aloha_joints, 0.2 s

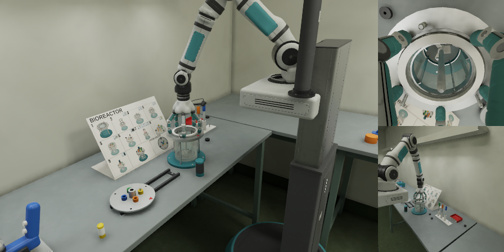R joints -29 36 119 0 24 -60, 451 216 164, 1 0 -100, 1 100 0, 127, tips 0 -73 147, 69 -23 146, 42 57 147, -42 56 147, -68 -22 147. Torso joints 859. Base. Camera -311 1147 673, 57 -73 -38, -79 -61 -4
[-0.504, 0.630, 2.085, -0.003, 0.417, -1.052, 0.80, 0.000, -0.073, 0.147, 0.069, -0.023, 0.146, 0.042, 0.057, 0.147, -0.042, 0.056, 0.147, -0.068, -0.022, 0.147, 0.859, 0.000, 0.000, 0.000]

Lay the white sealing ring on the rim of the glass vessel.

[-0.504, 0.630, 2.085, -0.005, 0.416, -1.049, 0.84, 0.000, -0.075, 0.147, 0.071, -0.024, 0.146, 0.044, 0.060, 0.147, -0.044, 0.059, 0.147, -0.070, -0.023, 0.147, 0.859, 0.000, 0.000, 0.000]
